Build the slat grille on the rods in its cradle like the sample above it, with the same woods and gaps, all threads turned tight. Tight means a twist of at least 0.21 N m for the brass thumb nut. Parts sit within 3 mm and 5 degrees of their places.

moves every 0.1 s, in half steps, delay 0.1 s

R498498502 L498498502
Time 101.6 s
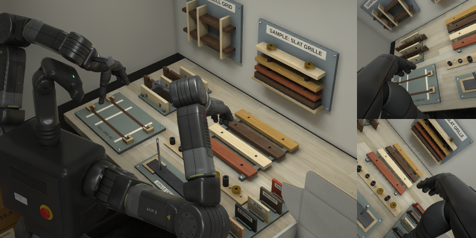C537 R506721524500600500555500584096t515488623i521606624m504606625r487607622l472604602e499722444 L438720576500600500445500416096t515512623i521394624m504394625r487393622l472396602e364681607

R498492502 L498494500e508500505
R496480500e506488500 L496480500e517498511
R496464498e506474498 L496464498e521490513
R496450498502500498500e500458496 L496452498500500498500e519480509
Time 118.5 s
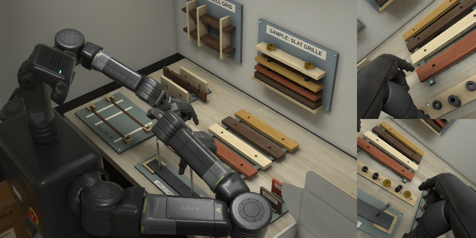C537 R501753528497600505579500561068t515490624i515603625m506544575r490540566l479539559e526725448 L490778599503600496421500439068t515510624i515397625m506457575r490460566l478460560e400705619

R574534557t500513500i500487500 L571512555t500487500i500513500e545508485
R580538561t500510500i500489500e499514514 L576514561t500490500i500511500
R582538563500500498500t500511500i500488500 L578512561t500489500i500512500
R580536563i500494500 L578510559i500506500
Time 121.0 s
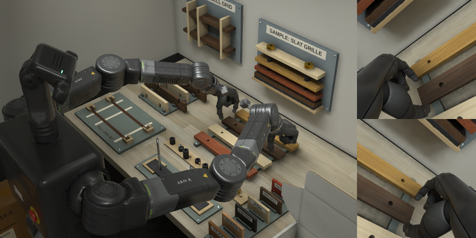C537 R567785580497600504579500561030t515516624i515578625m506544574r490540566l479539559e515735491 L529786629503600496421499439030t515484625i515422625m506457574r490460566l479461560e432721603

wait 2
R500506502 L500506500
R502516504500498500500 L500516500500498498500
R500528504 L500526500
R500532500 L498530500
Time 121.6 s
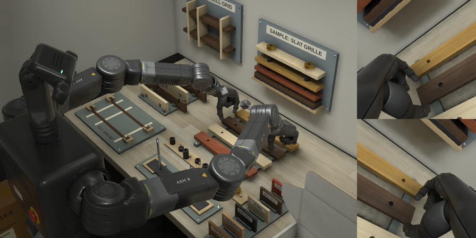C537 R568788581497600504579500562030t515516624i515578625m506544574r490540566l479539559e514736494 L529788629504600495421500438030t515484625i515422625m506457574r490460566l479461560e432723602

R498530500 L498528498
R498522498 L498522498
R498510498 L498510498
hold
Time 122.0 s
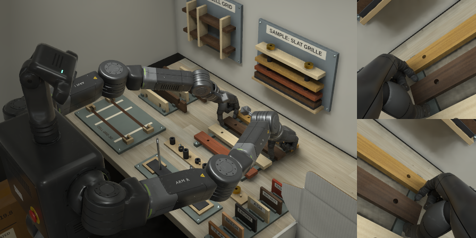C537 R568794581497600504578500562030t515516624i515578625m506544574r490540566l479539559e512738495 L530794630504600495421500438030t515484625i515422625m506457574r490460566l479461560e433726601

R496498498
hold
Rt500503500i500498500 Lt500496499i500502500
Rt500505500i500495500 Lt500494499i500505500
Rt500505500
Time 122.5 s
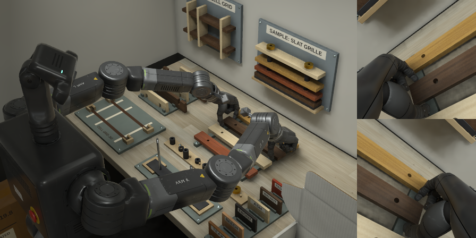C537 R568794581497600504578500562028t515517624i515577625m506544574r490540566l479539559e512738495 L530794630504600496421500438027t515482624i515423625m506457574r490460566l479461560e433726601

Rt500504500i500495500 Lt500496500i500505500
Rt500504500i500495500 Lt500501500i500502500
Rt500502500i500498500 Lt500497499i501505499m500500499r500500499
Rt500507499i501493499m500500498r500500499l500500499 Lt500491498i501510498m500500497r500500497l500500498
Rt501513497i502488497m500500497r500500497l500500497 Lt500486497i501513497l501500497
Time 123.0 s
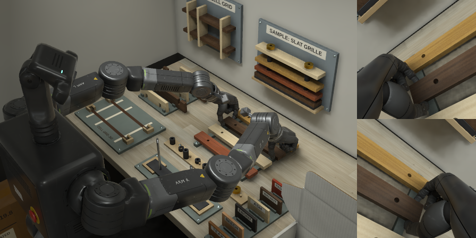C537 R568794581497600504578500562023t515520625i515573626m506544574r490540566l479539559e512738495 L530794630504600496422500438023t515479624i516428625m506457574r490460566l479461559e433726601

R498494498t501514497i502487497m500500497 L498494498t501487498m500500497r500500497
R494474496t501515497i501485497m500500497r500500497l501501497 L494474496t501486498i501513498m500500497r500500497l501499497e500478504
R489454491m500500497r500500497 L489452491m500500497r500500497e491462515
R470446476m500500497l501501498e531484450 L470444476m500500497r500500497l500500498
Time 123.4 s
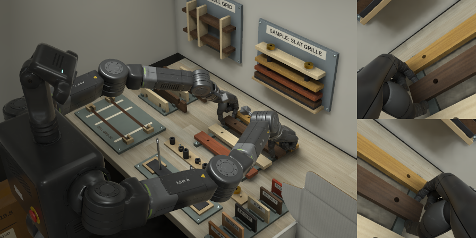C537 R568791581497600504578500562021t515522624i515572625m506544570r490540562l479540556e513738494 L529791630504600496421500438021t515478624i515428625m506456570r490460562l480461556e433725601

R449450459m500500497r500500497l500500498 L447452458m500500497r500500497l500500498
R430454443 L431454445
R420456437m500500497r500501497l500500498 L422454439i502514497m500500497r500499497l500499498
R418456435 L418454437
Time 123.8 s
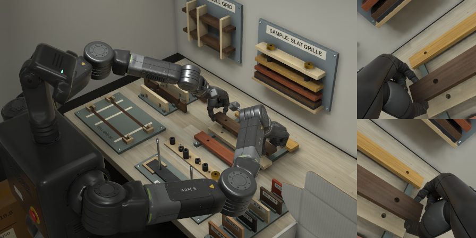C537 R554781571498600504579499562021t515522624i515571625m507544566r490540559l479540553e522736475 L516781619504600496421501438021t515478624i515428625m506456566r491460558l479460553e418710612

R418454435m500500497l500501498e519488431 L416456436e438456526
R418454435r499501499e514484437 L416456434m500499498r499499499l500499499e441456520
R416454434e512484445 L416454434e443462518
R416454434e507486450 L418454437e445468514
